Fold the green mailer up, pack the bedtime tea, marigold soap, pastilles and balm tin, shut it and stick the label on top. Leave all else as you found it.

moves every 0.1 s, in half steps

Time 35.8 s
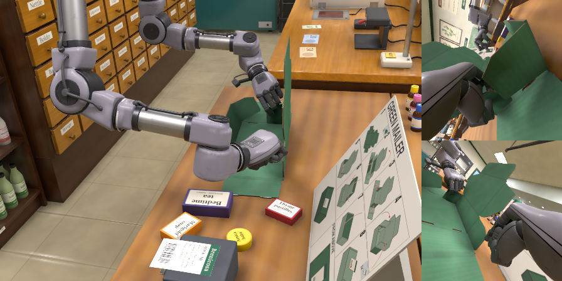C530 R529647481548580537559440554000t521544580i520545624m505544575r489540566l473538560e423590469 L539656560546582465512534593000t508466607i521454607m505452563r488457555l472460551e448596610

R562522477504514502500
R567520494
R561516513498502501500
R543510536
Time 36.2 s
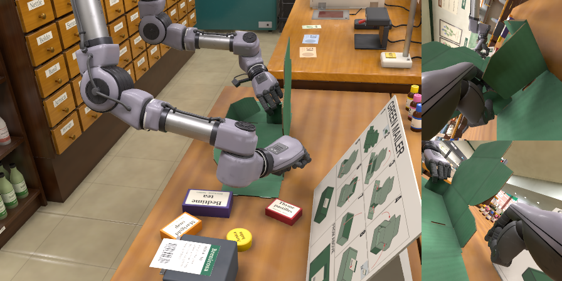C530 R543651481549579536561439550000t521544580i520545624m505544575r489540566l473538560e438590472 L539656560546582465512534593000t508466607i521454607m505452563r488457555l472460551e448596610

R526504550
R508500546
R497500530
R472502513499500496500
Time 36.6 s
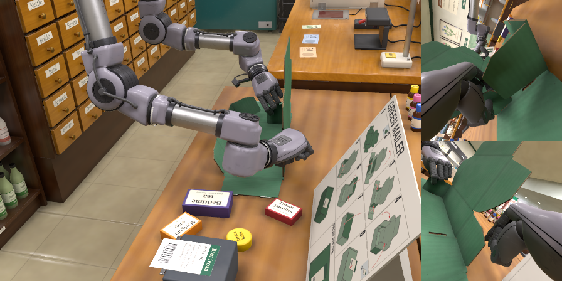C530 R545651490549579536561439551000t521544580i520545624m505544575r489540566l473538560e439592479 L539656560546582465512534593000t508466607i521454607m505452563r488457555l472460551e448596610

R452502505499498491500
R440504506498490487500
R443504514494482482500
R448504527492472479500
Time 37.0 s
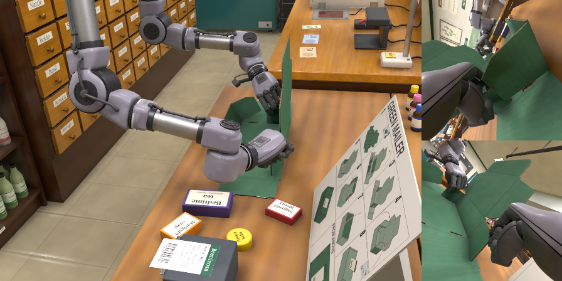C530 R533651493555575538549435558000t521544580i520545624m505544575r489540566l473538560e430593478 L539656560546582465512534593000t508466607i521454607m505452563r488457555l472460551e448596610

R455506537490466480500
R467506546489466481500
R480504554489466481500
R493502559487466482500i500503501
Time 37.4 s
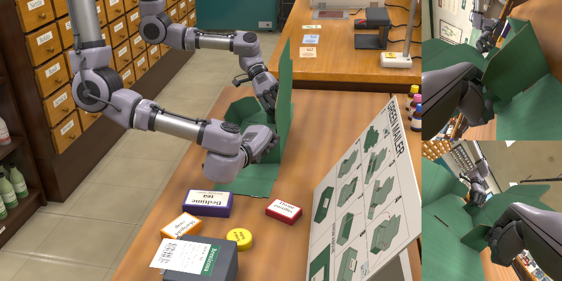C530 R527652503555570546521435573000t521544580i520544623m505544575r489540566l473537559e430593480 L539656560546582465512534593000t508466607i521454607m505452563r488457555l472460551e448596610

R506500557487472482500i500503501
R522500558492484481500i500504501 Lm500502500
R534502557494494482500i500504502
R537500538497498485500i500505502
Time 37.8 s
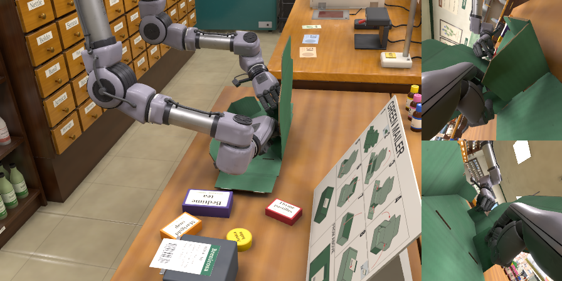C530 R532652515560565547505438578000t521544580i520545624m505544575r489540566l473537559e437594488 L539656560545582464512534593000t508466607i521454607m505453562r488457555l472460551e448596610

R535500524498500487500
R523500511i500506502
R504500502
R487490489499500508500
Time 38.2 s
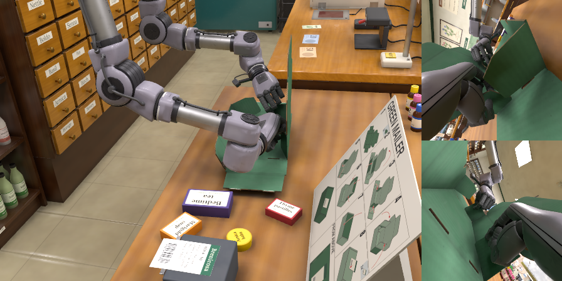C530 R536652518563562547502438579000t521544580i521549625m505544575r489540566l473537559e441594490 L540656560545582464511534593000t509465607i521454607m505453562r488457555l472460551e448596610

R473476480496500515500
R461458469492498523500i500501500
R452448461491496529500i500499500
R442446453490492527500
